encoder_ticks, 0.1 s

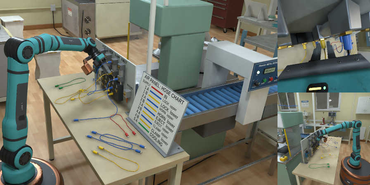R joints -12 6 100 -47 76 -146, 739 -17 203, 20 -68 -71, -23 -73 64, 20. Camera -533 -1411 984, 68 59 -44, 68 -73 5
1912,2113,3183,1517,2914,383,20

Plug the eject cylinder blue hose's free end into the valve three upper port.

1892,2099,3187,1533,2961,425,20
